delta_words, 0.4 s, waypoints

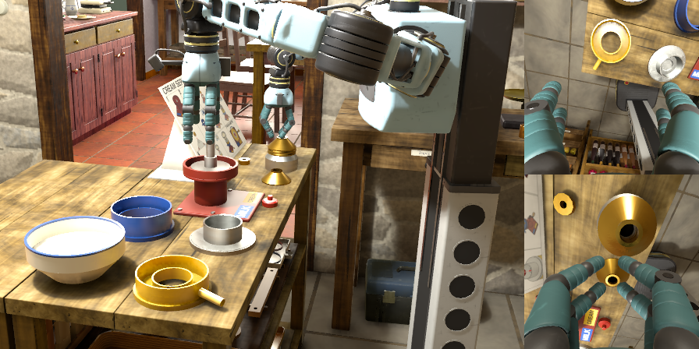R 53 506 1840, -3 100 -2, 100 3 4, 14, tips 19 -15 131, 19 15 131, -19 14 131, -19 -15 131. L -99 302 1125, 0 100 0, 0 0 100, 112, tips 19 66 131, 19 -66 131, -19 -66 131, -19 66 131. Base. Camera 631, 1 33 94, 100 -2 0

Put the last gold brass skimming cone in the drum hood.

R left 12 down 75 near 92 tipaway 1 tipright 1t500500500i500500500m500500500r500500500 L right 0
